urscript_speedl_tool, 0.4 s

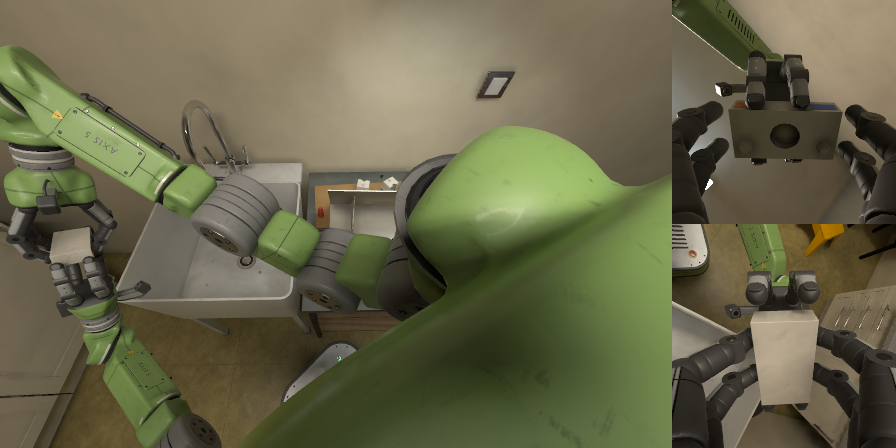R -462 390 203, -24 86 -46, -73 -47 -49, 41, tips 18 -28 146, 18 29 146, -18 29 146, -18 -28 146. L -468 402 201, 13 -85 51, -65 32 69, 104, tips 18 60 147, 18 -60 147, -18 -60 147, -18 60 147. Base. Camera 832, 0 84 54, 100 0 0

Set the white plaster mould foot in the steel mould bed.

speedl(in_tool([0.000, 0.000, 0.000, 0.00, 0.00, 0.00]), a=5) # right
rq_move(201) # right
set_thumb([0.000, 0.000, 0.000]) # right
set_index([0.000, 0.000, 0.000]) # right
set_middle([0.000, 0.000, 0.000]) # right
set_ring([0.000, 0.000, 0.000]) # right
speedl(in_tool([0.001, -0.001, -0.002, 0.00, 0.00, 0.00]), a=5) # left
rq_move(84) # left
set_thumb([0.000, -0.031, 0.000]) # left
set_index([0.000, 0.024, 0.000]) # left
set_middle([0.000, 0.021, 0.000]) # left
set_ring([0.000, -0.023, 0.000]) # left
set_base([0.000, 0.000, 0.000])
